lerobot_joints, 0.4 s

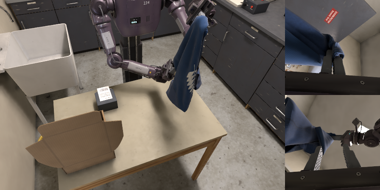R joints 30 -1 -78 64 83 36 -104, 508 75 1150, 50 16 85, -74 59 33, 44. L joints 48 11 -9 113 -41 -44 172, 628 61 1428, 86 -49 14, 14 49 86, 3. Torso joints 792. Base. Camera 1176 -356 1759, -63 23 -74, 33 94 0
{"right_j1.pos": 29.7, "right_j2.pos": -1.3, "right_j3.pos": -78.3, "right_j4.pos": 64.4, "right_j5.pos": 83.4, "right_j6.pos": 36.0, "right_j7.pos": -103.7, "right_grip.pos": 40, "left_j1.pos": 47.9, "left_j2.pos": 11.4, "left_j3.pos": -8.9, "left_j4.pos": 112.6, "left_j5.pos": -41.5, "left_j6.pos": -43.9, "left_j7.pos": 172.3, "left_grip.pos": 2, "t1.pos": 792.3, "forward.pos": 0.0, "left.pos": 0.0, "turn_left.pos": 0.0}

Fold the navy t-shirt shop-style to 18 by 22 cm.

{"right_j1.pos": 29.2, "right_j2.pos": -2.2, "right_j3.pos": -75.6, "right_j4.pos": 64.6, "right_j5.pos": 80.7, "right_j6.pos": 36.5, "right_j7.pos": -107.2, "right_grip.pos": 40, "left_j1.pos": 47.8, "left_j2.pos": 11.4, "left_j3.pos": -8.9, "left_j4.pos": 112.6, "left_j5.pos": -41.4, "left_j6.pos": -43.9, "left_j7.pos": 172.3, "left_grip.pos": 0, "t1.pos": 792.6, "forward.pos": -0.1, "left.pos": -0.2, "turn_left.pos": 0.0}
